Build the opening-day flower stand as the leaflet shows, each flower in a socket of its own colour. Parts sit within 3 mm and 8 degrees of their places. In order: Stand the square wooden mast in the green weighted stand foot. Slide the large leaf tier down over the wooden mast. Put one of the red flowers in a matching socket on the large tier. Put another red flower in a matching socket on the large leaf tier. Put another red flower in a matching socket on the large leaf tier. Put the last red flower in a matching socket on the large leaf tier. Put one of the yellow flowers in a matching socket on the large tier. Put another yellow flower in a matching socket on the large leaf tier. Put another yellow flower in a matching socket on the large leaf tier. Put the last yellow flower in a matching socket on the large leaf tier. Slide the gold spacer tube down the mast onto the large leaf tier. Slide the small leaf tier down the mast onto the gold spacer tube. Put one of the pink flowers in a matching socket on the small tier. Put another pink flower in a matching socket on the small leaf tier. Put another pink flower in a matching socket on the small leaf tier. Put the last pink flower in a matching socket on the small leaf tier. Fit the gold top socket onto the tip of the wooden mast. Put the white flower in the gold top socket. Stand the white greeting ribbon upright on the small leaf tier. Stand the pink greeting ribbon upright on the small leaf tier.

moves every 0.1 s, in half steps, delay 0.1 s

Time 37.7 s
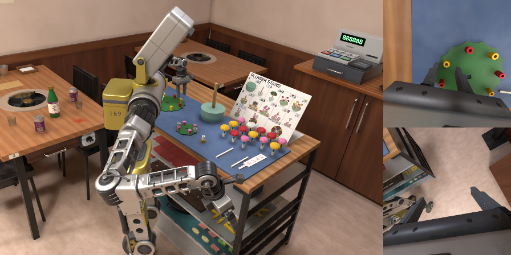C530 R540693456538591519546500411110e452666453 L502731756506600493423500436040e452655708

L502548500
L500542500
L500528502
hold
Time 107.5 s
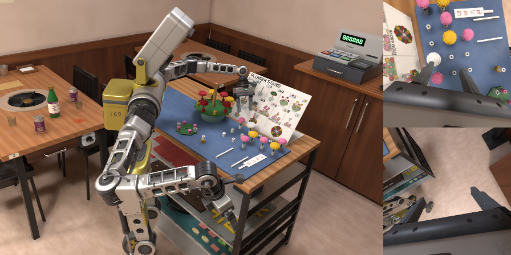C530 R540693456538591519546500411110e452666453 L591708669514590460406500466062e511657696

L536530412500514500500
L534530421500512500500
L527532437500508500500e538508457
L518528459500504500500
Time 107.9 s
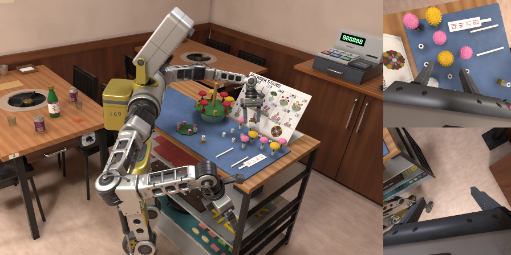C530 R540693456538591519546500411110e452666453 L598715650510591459403500475062e522661685

L508522480
L501518494500502500500
hold
hold
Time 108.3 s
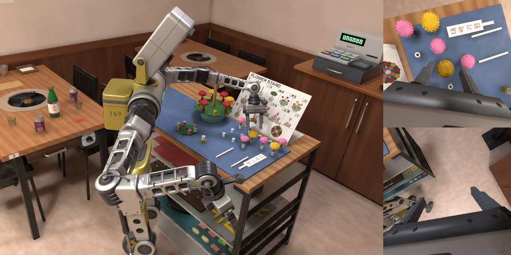C530 R540693456538591519546500411110e452666453 L600720645509591459403500478062e525663681

hold
hold
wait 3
L502512502
L502524502
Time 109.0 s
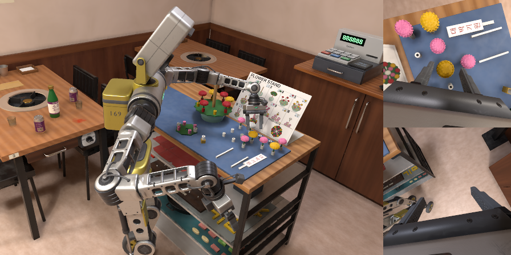C530 R540693456538591519546500411110e452666453 L601721645509591459402500478062e525663680

L500540500
L500548500500498498500
L500542500
L500528500500500500500
